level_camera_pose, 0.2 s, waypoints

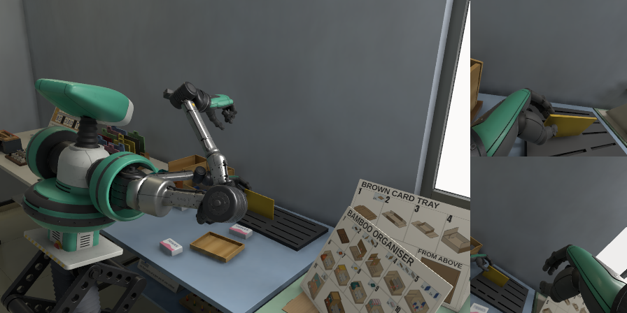R -27 350 1316, 33 87 37, 57 -50 65, 18, tips 15 30 124, 24 63 125, 7 63 125, -10 41 66, -21 39 59. L 59 757 1673, 70 43 -58, -65 3 -76, 18, tips 15 -31 125, 23 -63 125, 6 -64 126, -10 -40 66, -22 -39 60. Base. Camera 1605, 0 33 94, 100 -1 0
R493587579533587537557450565018t500500500i500500500m500500500r500500500l500500500 L515689668570543442435503424018t500500500i500500500m500500500r500500500l500500500 B500500500

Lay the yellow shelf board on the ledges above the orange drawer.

R493587579533587538558450565018t500501500m500499500l501501500 L515689668570542442435503424007t500494500i500504500m500506500r500500501l500499500 B500500501
